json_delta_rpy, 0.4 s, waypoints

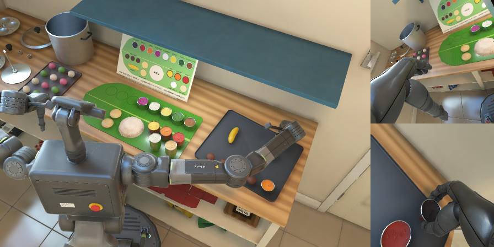R 365 -802 67, 1 -1 -100, 97 -24 2, 48, tips 15 14 124, 24 77 125, 7 78 125, -9 40 59, -21 40 54. L 223 157 325, 0 0 -100, -100 0 0, 96, tips 15 12 123, 21 -106 124, 4 -106 125, -13 -107 122, -28 -104 102. Base. Camera -517 -369 1307, 60 1 -80, 5 -100 3

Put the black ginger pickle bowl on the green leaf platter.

{"right": {"position": {"x": 0.3, "y": -0.2, "z": 4.6}, "grip": 0.35, "thumb": {"thumb_x": 0.0, "thumb_y": 14.0, "thumb_z": -2.0}, "index": {"index_x": -1.1, "index_y": -6.4, "index_z": -0.5}, "middle": {"middle_x": -0.1, "middle_y": -6.7, "middle_z": -1.4}, "ring": {"ring_x": -1.0, "ring_y": 1.1, "ring_z": -2.4}, "little": {"little_x": -0.1, "little_y": 1.0, "little_z": -2.4}}, "left": {"position": {"x": 0.0, "y": -0.1, "z": 0.0}}, "base": {"forward": -0.2, "left": -0.2, "turn_left": 0.0}}
